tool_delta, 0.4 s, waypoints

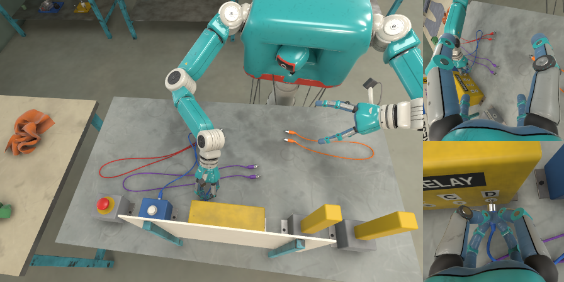R -76 810 223, -13 74 -66, -58 48 66, 6, tips 0 -6 116, 3 0 115, 0 13 120, -16 0 121. L 296 585 375, -73 59 34, 44 3 90, 126, tips 0 73 123, 73 0 123, 0 -73 123, -73 0 123. Base. Camera 860, -6 87 48, 100 7 0

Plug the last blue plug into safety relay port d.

R504493507500500500494t500512491i481500484m500470475r533500473 L499500500 B500500500
